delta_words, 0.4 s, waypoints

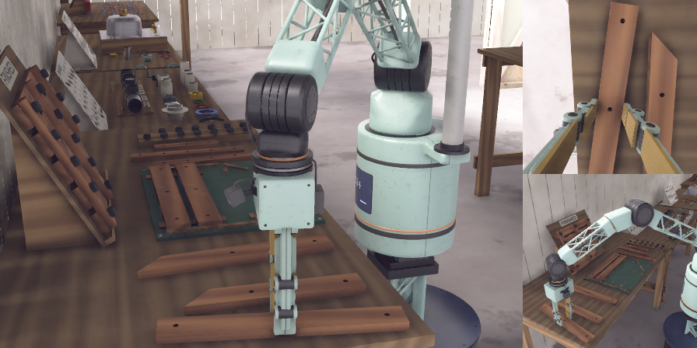R 26 578 1000, 0 100 0, -8 0 100, 51. Base. Camera 613, 0 33 94, 100 1 0

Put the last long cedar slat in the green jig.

R left 4 up 41 away 17 cw 3 close 10 B500500500
